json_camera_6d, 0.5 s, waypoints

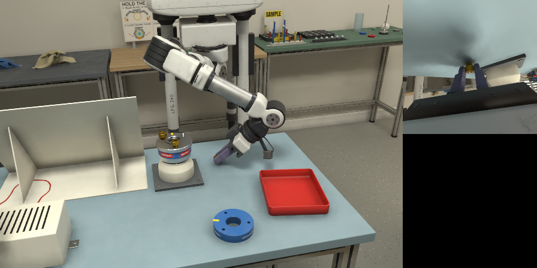R 56 72 1115, -66 57 49, -25 45 -86, 21. Base. Camera 588, -4 -89 -45
{"arm": {"position": [0.056, 0.072, 1.115], "rotation": [0.708, 0.688, 0.156, -0.247, 0.448, -0.859], "gripper": 0.021}, "base": [0.000, 0.000, 0.000]}

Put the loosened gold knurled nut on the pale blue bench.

{"arm": {"position": [0.056, 0.074, 1.115], "rotation": [0.711, 0.686, 0.155, -0.245, 0.449, -0.859], "gripper": 0.042}, "base": [0.000, 0.000, 0.000]}
